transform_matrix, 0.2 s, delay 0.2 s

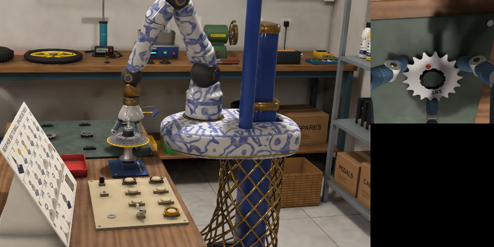R 346 53 19, 0 0 -100, 53 85 0, 72, tips 0 -43 147, 38 22 147, -38 22 147. Base. Camera 602 2030 689, -22 -93 -28, -98 21 4
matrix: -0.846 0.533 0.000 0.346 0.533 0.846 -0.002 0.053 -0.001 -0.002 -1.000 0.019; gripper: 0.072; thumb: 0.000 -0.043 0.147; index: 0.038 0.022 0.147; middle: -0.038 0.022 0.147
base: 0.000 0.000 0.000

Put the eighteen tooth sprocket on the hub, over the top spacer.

matrix: -0.834 0.552 0.001 0.349 0.552 0.834 -0.002 0.068 -0.002 -0.001 -1.000 0.061; gripper: 0.057; thumb: 0.000 -0.041 0.147; index: 0.036 0.020 0.147; middle: -0.036 0.020 0.147
